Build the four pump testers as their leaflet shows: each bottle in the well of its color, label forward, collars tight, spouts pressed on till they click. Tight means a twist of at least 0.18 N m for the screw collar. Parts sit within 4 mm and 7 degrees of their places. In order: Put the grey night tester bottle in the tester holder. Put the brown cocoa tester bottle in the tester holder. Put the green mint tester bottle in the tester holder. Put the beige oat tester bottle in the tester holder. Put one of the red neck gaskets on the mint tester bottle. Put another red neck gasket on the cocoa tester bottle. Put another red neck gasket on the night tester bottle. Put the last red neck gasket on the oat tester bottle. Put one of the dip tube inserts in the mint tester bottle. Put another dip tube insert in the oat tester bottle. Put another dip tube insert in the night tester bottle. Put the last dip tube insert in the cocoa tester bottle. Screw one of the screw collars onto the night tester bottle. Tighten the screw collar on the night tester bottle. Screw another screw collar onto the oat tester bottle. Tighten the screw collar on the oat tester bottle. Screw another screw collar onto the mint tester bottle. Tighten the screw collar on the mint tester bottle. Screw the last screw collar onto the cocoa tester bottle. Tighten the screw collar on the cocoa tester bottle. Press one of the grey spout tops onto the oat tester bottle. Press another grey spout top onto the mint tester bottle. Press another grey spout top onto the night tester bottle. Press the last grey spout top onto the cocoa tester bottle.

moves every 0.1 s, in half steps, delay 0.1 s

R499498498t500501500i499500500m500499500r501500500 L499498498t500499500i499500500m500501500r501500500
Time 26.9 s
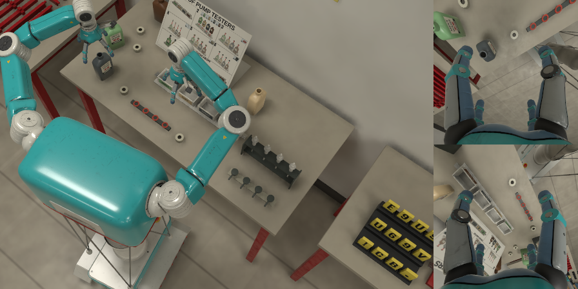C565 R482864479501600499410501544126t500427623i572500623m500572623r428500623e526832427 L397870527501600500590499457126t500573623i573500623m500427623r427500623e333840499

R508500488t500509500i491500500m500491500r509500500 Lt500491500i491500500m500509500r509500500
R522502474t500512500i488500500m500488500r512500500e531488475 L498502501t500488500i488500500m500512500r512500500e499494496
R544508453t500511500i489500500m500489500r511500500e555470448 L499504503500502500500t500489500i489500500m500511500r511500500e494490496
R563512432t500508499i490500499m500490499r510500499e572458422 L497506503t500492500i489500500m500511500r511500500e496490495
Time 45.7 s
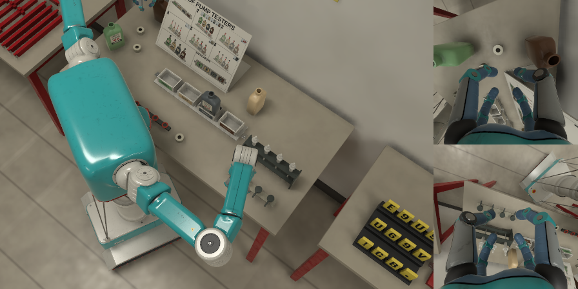C565 R534877392500600500456500590050t500468623i532500623m500532623r468500623e510827323 L439899612500600499510501599041t500527623i527500623m500473623r473500623e379837578

L551518553502502499500
L532512532
L516504513
L505498502
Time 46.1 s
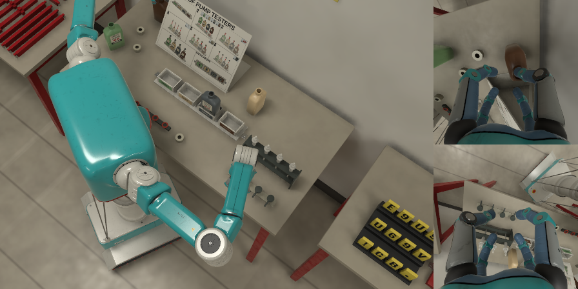C565 R534877392500600500456500590050t500468623i532500623m500532623r468500623e510827323 L448903622500600499510501600041t500527623i527500623m500473623r473500623e389842579

hold
hold
hold
hold
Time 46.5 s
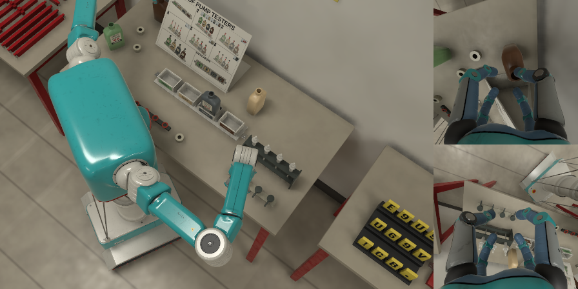C565 R534877392500600500456500590050t500468623i532500623m500532623r468500623e510827324 L449903622500600500510500599041t500527623i527500623m500473623r473500623e390843579

L510500509
L522506517501500502500
L521520515
L514530509
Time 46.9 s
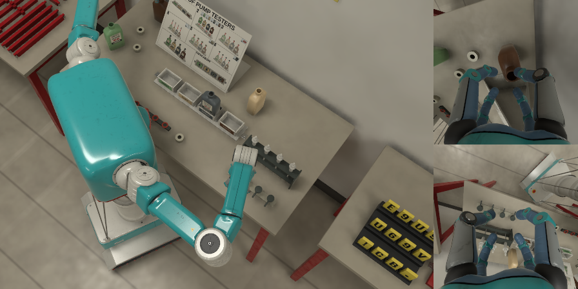C565 R534877392500600500456500590050t500468623i532500623m500532623r468500623e510827324 L451904624500600500510500599041t500527623i527500623m500473623r473500623e394844580

L504530505
L500522500
hold
L499502498
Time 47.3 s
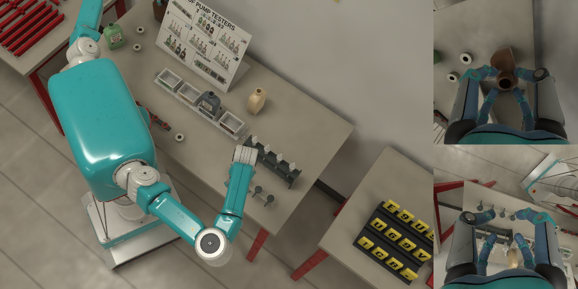C565 R534877392500600500456500590050t500468623i532500623m500532623r468500623e510827324 L453910625499600500510500599041t500527623i527500623m500473623r473500623e397848579

hold
hold
Lt500496500i495500500m500504500r504500500
Lm500505500
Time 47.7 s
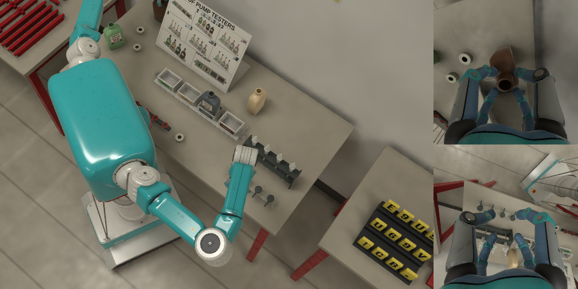C565 R534877392500600500456500590050t500468623i532500623m500532623r468500623e510827324 L453911625500600500510500599041t500527623i527500623m500473623r473500623e397848579

Lt500496500i494500500r504500500
Lt500496500i494500500m500505500r505500500
Lt500496500i494500500m500505500
Lt500496500i494500500m500505500r505500500
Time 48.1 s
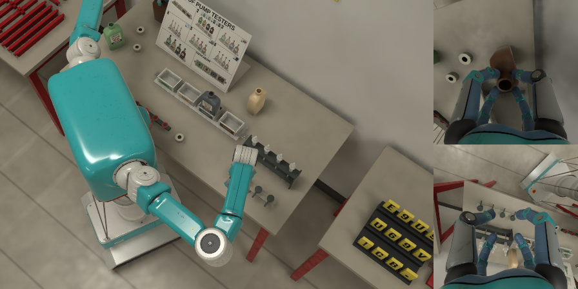C565 R534877392500600500456500590050t500468623i532500623m500532623r468500623e510827324 L453911625500600500510500599032t500523623i521500623m500477623r477500623e397848579

Lt500496500i494500499m500505500r505500500
Lt500495500i499500499m500505500r501500500
Lt500497499i494500497m500504498r505500498
Lt500491495i485500492m500514493r514500493
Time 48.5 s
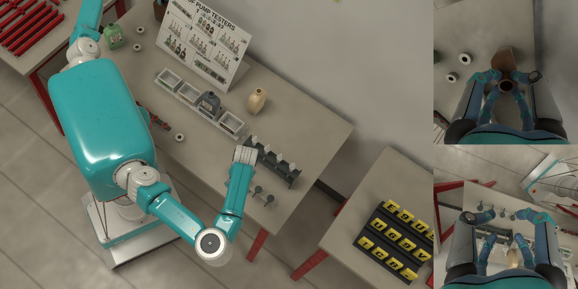C565 R534877392500600500456500590050t500468623i532500623m500532623r468500623e510827324 L453910625500600500510500599024t500519624i518500624m500481624r479500624e397848579

Lt500486492i476500487m500522487r523500488
Lt500484491i475500486m500523486r525500486
L498494501i477500487
L497482499
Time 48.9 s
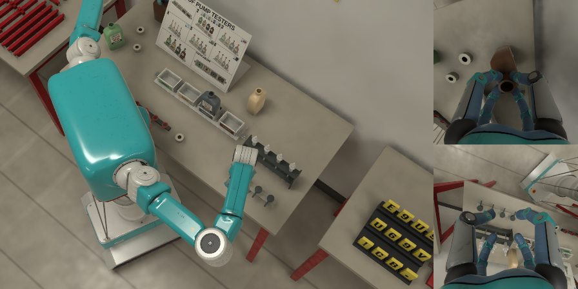C565 R534877392500600500456500590050t500468623i532500623m500532623r468500623e510827324 L453911625500600500510500599021t500518622i515500622m500483622r480500623e397848579

L494468496m500521488r525500486
L479450480
L465438460
L445438436500498500500
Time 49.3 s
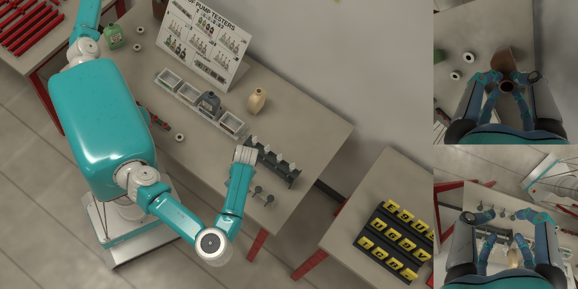C565 R534877392500600500456500590050t500468623i532500623m500532623r468500623e510827324 L452905623500600500511500599021t500518622i515500622m500483622r480500623e394845580

L433446417500500500500
L430452405500512500500
L440456401498526501500
L470458396496538500500
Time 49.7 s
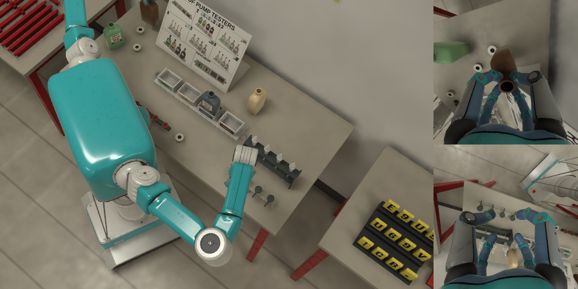C565 R534877392500600500456500590050t500468623i532500623m500532623r468500623e510827324 L437892605500600502516499599021t500518622i515500622m500483622r480500623e369827573

L505458393496546500500
L539460392498552501500
L558462396498556501500
L571464401498560501500
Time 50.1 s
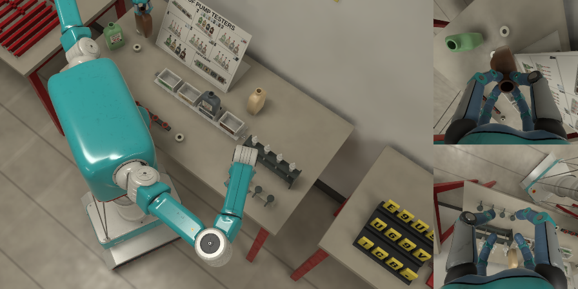C565 R534877392500600500456500590050t500468623i532500623m500532623r468500623e510827324 L440884582500600501549499587021t500518622i515500622m500483622r480500623e369825573

L577466405498562501500i478500488m499521488
L579466406498566501500m499521488e595534527
L579466406498568501500m498521488
L579466406499572498500m498521488
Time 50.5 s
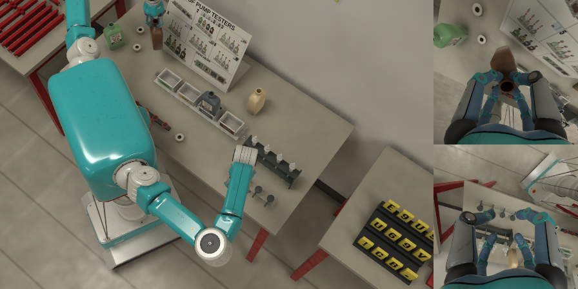C565 R534877392500600500456500590050t500468623i532500623m500532623r468500623e510827323 L456876561499600501584500554021t500518622i515500623m500483622r480500623e390833578

L579468406499572498500m498521488
L581466406498574501500m498521488e625500485
L579466406498572501500m498521488r525500485e616472472
L579466406497572499500m498521488e609466461
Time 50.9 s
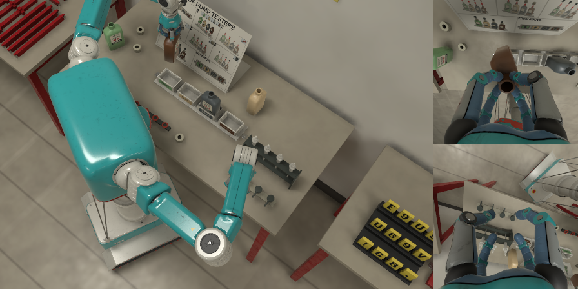C565 R534877392500600500456500590050t500468623i532500623m500532623r468500623e510826323 L474870541499600500600501503021t500518622i515500623m500483622r480500623e416833575

L579470406499574498500m498521488e607460449
L583476409500574500500m498521488r525501486e604470442
L587482410500572500500m498521488e600474433
L590488411497572499500m498521488r525501486e597478423
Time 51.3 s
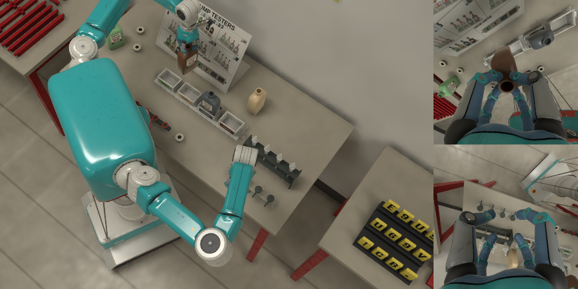C565 R534877392500600500456500590050t500468623i532500623m500532623r468500623e510827323 L491864521499600501587501450021t500518622i515500623m500483622r481500623e439826563

L590490413497570499500m498521488r525501486e590488417
L591494415499568498500i478501488m498521488r525501486
L593496414499566498500i478501488m497521488r525501486
L593498414499564498500i478501488m497521488r525501486
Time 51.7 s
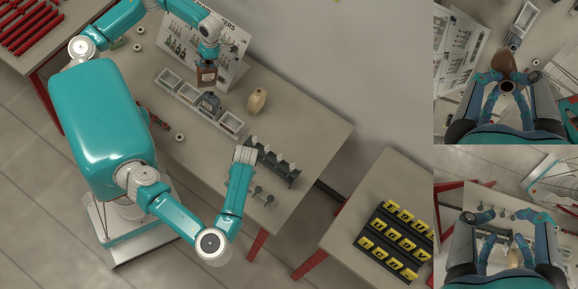C565 R534877392500600500456500590050t500468623i532500623m500532623r468500623e510827323 L509863504499600500556501417021t500518622i515500623m500483622r481500623e454824548

L592502417499560498500i478501487m497521488r525501486
L583514427499552498500i478501487m497521488r525501486
L568530439499544498500i478501487m497521488
L542558464499538498500i478501487m497521488
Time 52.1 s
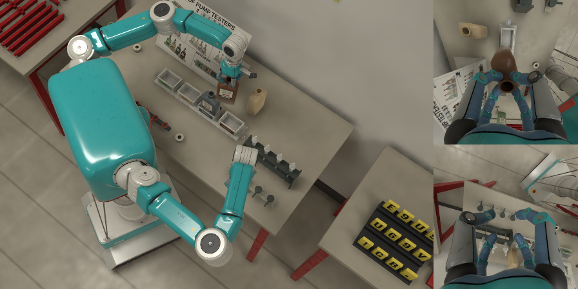C565 R534877392500600500456500590050t500468623i532500623m500532623r468500623e510827323 L528865486499600500515500401021t500518622i515500623m500483622r481500623e467825523

L516584487499534498500i478501487m497521488
L502604499499524498500i478501487m497521488
L498606501499514498500i478501487m497521488
L497586499i478501487m497521488r525501485
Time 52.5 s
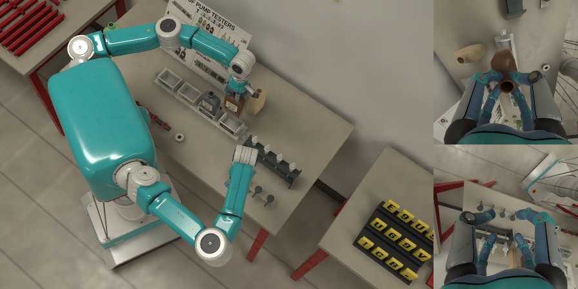C565 R534877392500600500456500590050t500468623i532500623m500532623r468500623e510827323 L534885481499600500489500401021t500518622i515500623m500483622r481500623e471838517

L497560499i478501487m497521488r525501485
L498530501500500500500i478501487m497521488r525501485
Li478501487m496521488r525501485
L497498499i478501488m496521489r525501486
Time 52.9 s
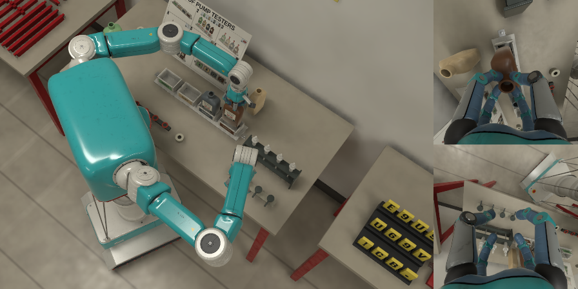C565 R534877392500600500456500590050t500468623i532500623m500532623r468500623e510827323 L534897481499600500488500401021t500518622i515500623m500483622r481500623e471842517

L497498499i479501488m496521489r525501486
Lt499484491i479501487m496521488r525501485
Lt499484491i479501488m496521488r525501486
Lt499484491i479501488m496521488r525501486
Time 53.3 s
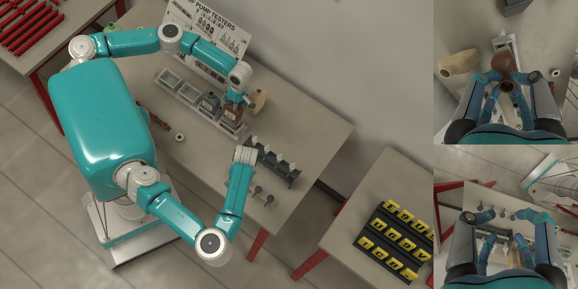C565 R534877392500600500456500590050t500468623i532500623m500532623r468500623e510827323 L534897481499600500488500401021t500518622i515500623m500483622r481500623e471843517

Li479501488m496521488r525501486
Li479501488m496521488r525501486
L497502497500502500500i479501488m496521488r525501486
L496508495499504498500t499485491i479501488m496521488r525501485
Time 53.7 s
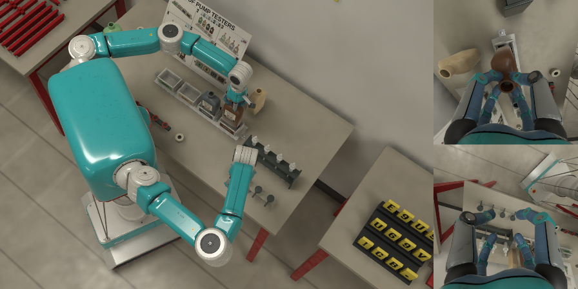C565 R534877392500600500456500590050t500468623i532500623m500532623r468500623e510827323 L534897481499600500488500401021t500518622i515500623m500483622r481500623e471843517

L496518495499508498500t499485491i479501488m496521488r525501485
L499526498499508498500t499485491i479501488m496521488r525501485
L500536500499506498500t499485492i479501489m496521488r525501486
L498540501t499485492i479501489m496521488r525501486
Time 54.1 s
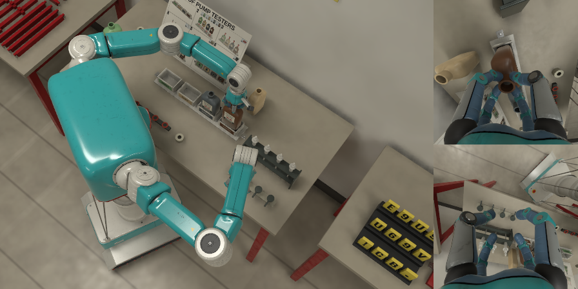C565 R534877392500600500456500590050t500468623i532500623m500532623r468500623e510827323 L534901481500600500483500401021t500518622i515500623m500483622r481500623e471845518

L497532499t499485492i479501488m496521488r525501485
L497520499t499485492i479501488m496521488r525501486
L497508499t499485492i479501488m496521488r525501486
Lt499485492i479501488m496521488r525501485
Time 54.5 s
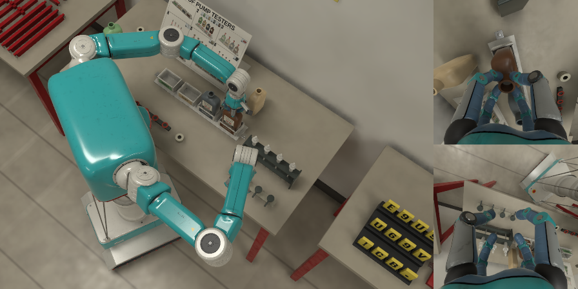C565 R534877392500600500456500590050t500468623i532500623m500532623r468500623e510827323 L534909481501600499482499402021t500518622i515500623m500483622r481500623e470849518

Lt499485492i479501488m496521488r525501485
Lt499485492i479501488m496521488r525501485
Lt499488494i484501492m498516492r520501490
Lt500496499i494500498m499506498r507500498
Lt500501500i501500500m500499500r499500500
Lt500502500i502500500m500498500r498500500
L500500500t500503500i503500500m500497500r497500500
Lt500504500i504500500m500496500r496500500
Lt500512500i515500500m500488500r489500500
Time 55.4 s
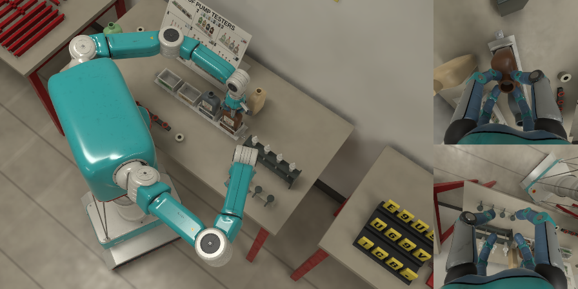C565 R534877392500600500456500590050t500468623i532500623m500532623r468500623e510827323 L534909481501600499482499402027t500521623i518500623m500480623r477500623e470849518

Lt500510500i513500500r491500500
Lm500491500
hold
L498494501
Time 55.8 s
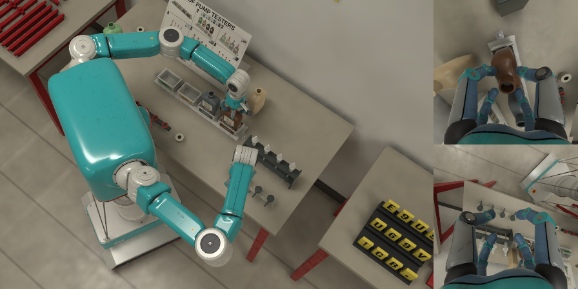C565 R534877392500600500456500590050t500468623i532500623m500532623r468500623e510827323 L534909481501600499482499402048t500531623i531500623m500470623r469500623e470849518

L497478499
L497460499
L499452498
L499456498
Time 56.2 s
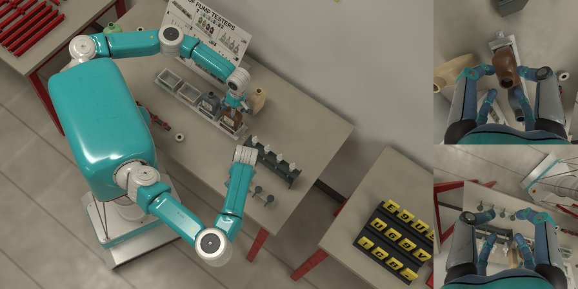C565 R534877392500600500456500590050t500468623i532500623m500532623r468500623e510827323 L534905481501600499482499402049t500532623i532500623m500469623r468500623e471847518

L498472501
L498490501
hold
hold
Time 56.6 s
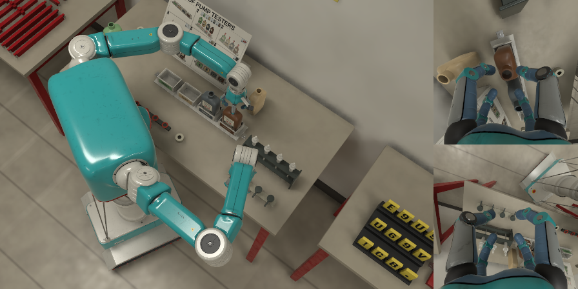C565 R534877392500600500456500590050t500468623i532500623m500532623r468500623e510827323 L534899481501600499482499402049t500532623i532500623m500469623r468500623e471844519

hold
B500500506
B500500517
B500500530
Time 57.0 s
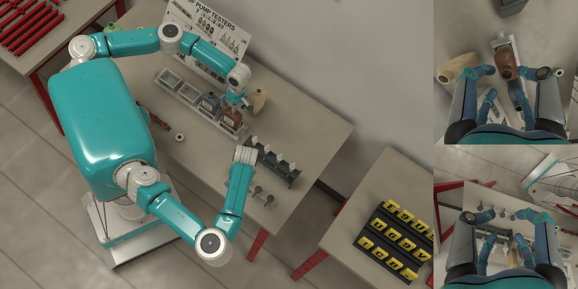C565 R535877393500600500455500589050t500468623i532500623m500532623r468500623e512827325 L533899482501600499483499401049t500532623i532500623m500469623r468500623e469844519

R498496501 B500501541
L498498501 B500502551
R501498504 L499498503 B500504560
B500505567
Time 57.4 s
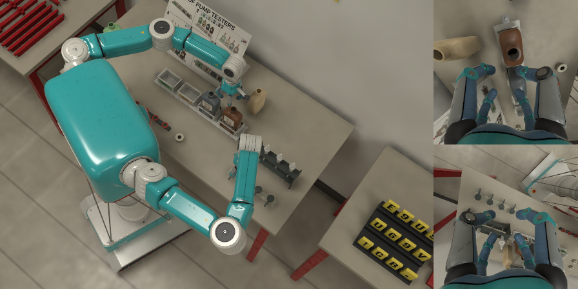C565 R540877407500600500444500583050t500468623i532500623m500532623r468500623e528827339 L527899495501600499496500400049t500532623i532500623m500469623r468500623e457844525

B500507572
L498498501 B500510574
B499512576
B499515574
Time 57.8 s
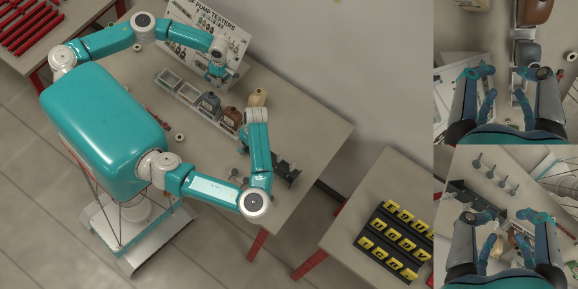C565 R544877434500600500427500569050t500468623i532500623m500532623r468500623e549827365 L512899517501600500518499402049t500532623i532500623m500469623r468500623e438844531

R497498499 B499517571
B499520563
B498523559
B499525553
